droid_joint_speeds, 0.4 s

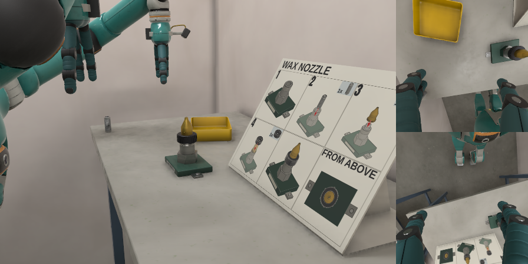R joints 139 57 -52 107 127 -115 4, 356 -88 261, 1 0 -100, 0 100 0, 126, tips 0 -75 146, 12 74 147, -12 74 147. L joints 130 82 -66 86 107 -115 129, 511 324 212, 1 0 -100, 0 -100 0, 126, tips 0 75 145, 12 -74 147, -12 -74 147. Torso joints 347. Base. Camera 490 -770 342, 10 96 -27, 99 -11 -2

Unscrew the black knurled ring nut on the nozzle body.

[0.03, 0.00, 0.01, 0.04, 0.04, 0.01, 0.06, 0.00, 0.000, 0.000, 0.000, 0.000, 0.000, 0.000, 0.000, 0.000, 0.000, 0.01, 0.05, 0.02, 0.07, 0.03, 0.00, 0.03, 0.00, 0.000, 0.000, 0.000, 0.000, 0.000, 0.000, 0.000, 0.000, 0.000, 0.000, 0.072, -0.007, -0.097]
